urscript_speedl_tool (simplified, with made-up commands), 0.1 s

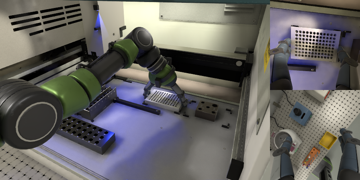R 592 230 -71, 35 93 12, 18 6 -98, 126, tips 0 -75 146, 12 74 147, -12 74 147. L 94 379 576, 15 95 29, 87 1 -49, 124, tips 0 71 146, 12 -70 147, -12 -71 147. Camera 400, -2 51 86, 100 4 0

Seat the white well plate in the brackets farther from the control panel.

right: speedl(in_tool([0.000, 0.000, 0.000, 0.00, 0.00, 0.00]), a=5)
right: rq_move(0)
right: set_thumb([0.000, 0.000, 0.000])
right: set_index([0.000, 0.000, 0.000])
right: set_middle([0.000, 0.000, 0.000])
left: speedl(in_tool([0.000, 0.000, 0.000, 0.00, 0.00, 0.00]), a=5)
left: rq_move(34)
left: set_thumb([0.000, 0.000, 0.000])
left: set_index([0.000, 0.000, 0.000])
left: set_middle([0.000, 0.000, 0.000])
